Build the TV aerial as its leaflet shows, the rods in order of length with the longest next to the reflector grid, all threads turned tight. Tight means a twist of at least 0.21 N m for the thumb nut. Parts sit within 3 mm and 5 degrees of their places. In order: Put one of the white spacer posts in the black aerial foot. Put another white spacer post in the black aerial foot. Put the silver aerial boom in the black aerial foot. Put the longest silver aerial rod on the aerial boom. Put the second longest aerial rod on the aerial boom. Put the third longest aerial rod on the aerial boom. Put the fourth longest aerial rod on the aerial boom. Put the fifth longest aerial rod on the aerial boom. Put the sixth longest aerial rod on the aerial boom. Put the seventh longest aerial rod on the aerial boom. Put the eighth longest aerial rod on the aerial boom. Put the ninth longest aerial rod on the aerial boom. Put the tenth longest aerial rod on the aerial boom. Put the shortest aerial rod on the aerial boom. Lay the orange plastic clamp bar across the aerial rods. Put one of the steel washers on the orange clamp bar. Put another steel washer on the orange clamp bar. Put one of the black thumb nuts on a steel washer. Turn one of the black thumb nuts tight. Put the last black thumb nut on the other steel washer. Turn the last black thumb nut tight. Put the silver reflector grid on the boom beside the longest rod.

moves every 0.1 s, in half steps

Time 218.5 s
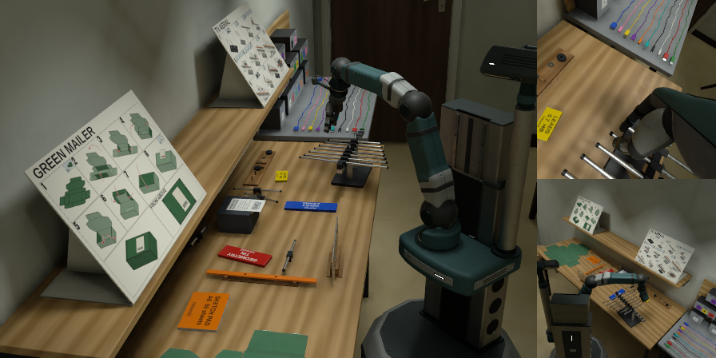C526 R534706766466584459526551582003t515534624i516560625m506543572e601659691

R388562462502496506500m500500502
R393572456499496506500
R400574451498496504500
R407576447497496502500
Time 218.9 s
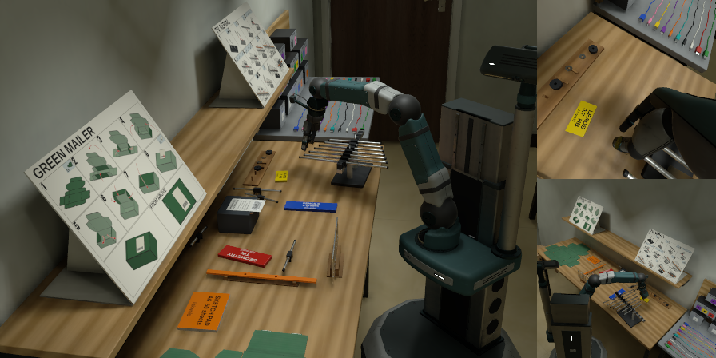C526 R513720758465583457522552582003t515534624i516560625m506543574e593662692

R411574442496494501500
R410574437493492497500
R409568436490490492500
R408558439489490488500
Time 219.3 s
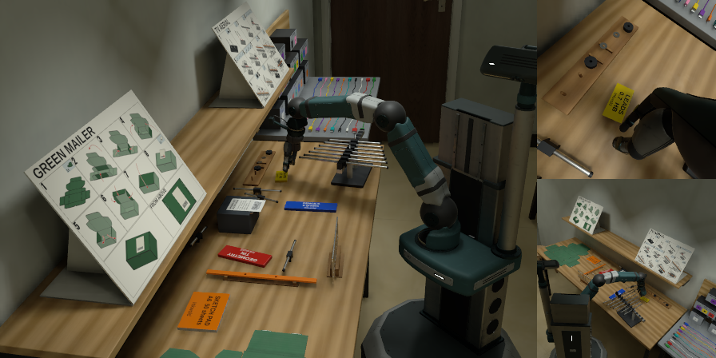C526 R495734745471582450519556581003t515534624i516560625m506543574e582667694

R414542444489488488500
R422528451491488487500
R436514461491488487500
R449508471492492488500
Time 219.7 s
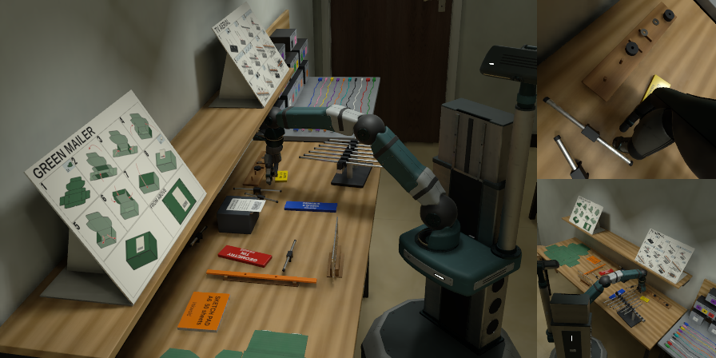C526 R481740736483580443518560578003t515534624i516560625m506543574e566678697

R468502481494494492500
hold
hold
R501498502
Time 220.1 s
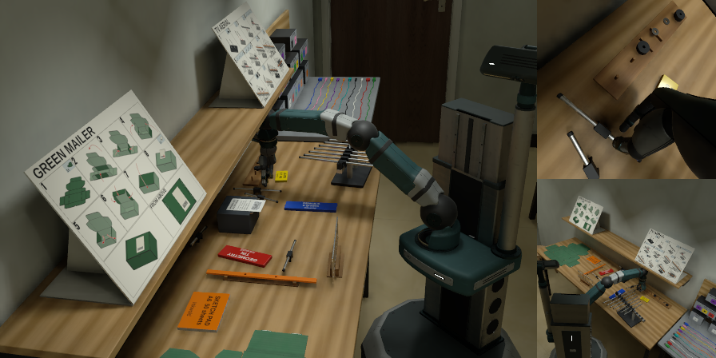C526 R478740734486580441518560578003t515534624i516560625m506543574e561684698

hold
R498506497
R498514489500498500500
R497520485
R497520485500496500500
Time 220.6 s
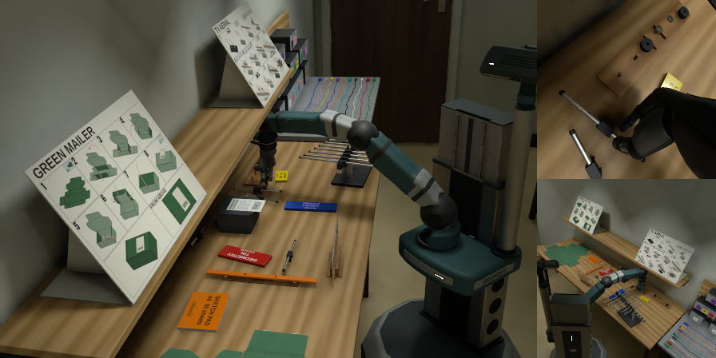C526 R477742732487580441518560578003t515534624i516560625m506543574e561683697

R498514489
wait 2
R500500500
hold
Rt500503500i500495500
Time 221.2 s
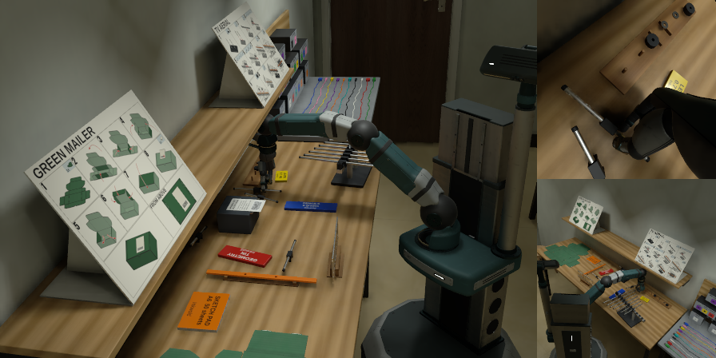C526 R477744731488580441517560578003t515534624i516560625m506543574e561683696

hold
Rt500503500i500495500
Rt500503501i501495500
Rt500501500i500498499
